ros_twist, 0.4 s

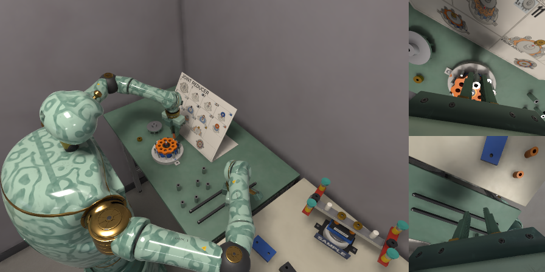R 468 -281 115, 0 0 -100, -81 -59 0, 30. L 514 215 91, 0 0 -100, 32 -95 0, 17. Base. Camera 81 -624 1002, 42 57 -71, 80 -60 0

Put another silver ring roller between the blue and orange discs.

right_twist: {linear: {x: 0.000, y: 0.000, z: 0.000}, angular: {x: 0.00, y: 0.00, z: 0.00}}
right_gripper: {position: 0.030}
left_twist: {linear: {x: 0.002, y: 0.001, z: -0.024}, angular: {x: 0.00, y: 0.00, z: 0.00}}
left_gripper: {position: 0.000}
cmd_vel: {linear: {x: 0.000, y: 0.000}, angular: {z: 0.000}}
